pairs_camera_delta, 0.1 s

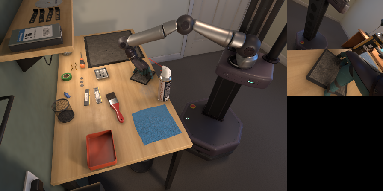R -3 -134 1151, 1 68 73, 88 34 -33, 82, tips 14 -20 120, 16 112 121, 6 43 72, -10 41 65, -21 39 58. Camera 1520, 0 -68 -73

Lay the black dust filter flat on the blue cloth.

position x=-6 y=+6 z=-39 rotation rx=+0.0 ry=+4.1 rz=+5.0 grip=-15 thumb thumb_x=+1 thumb_y=+9 thumb_z=+3 index index_x=+0 index_y=-7 index_z=+3 middle middle_x=+0 middle_y=+0 middle_z=+0 ring ring_x=+0 ring_y=+0 ring_z=+0 little little_x=+0 little_y=+0 little_z=+1
